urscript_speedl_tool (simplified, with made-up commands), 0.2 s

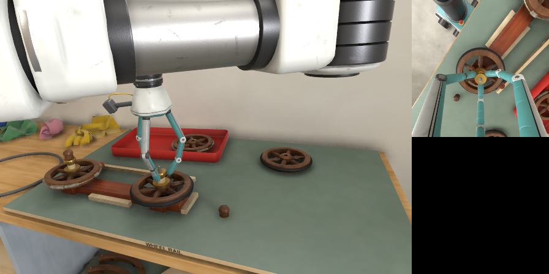R -124 313 563, 0 100 0, 21 0 98, 26, tips 0 -19 200, 17 9 199, -16 11 200. Base. Camera 415, -2 38 92, 100 6 0

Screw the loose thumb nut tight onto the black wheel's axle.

speedl(in_tool([0.001, 0.002, 0.000, -0.01, 0.00, 2.09]), a=5)
rq_move(241)
set_thumb([0.000, 0.033, -0.014])
set_index([-0.036, -0.023, -0.018])
set_middle([0.038, -0.025, -0.015])
set_base([0.000, 0.000, 0.00])
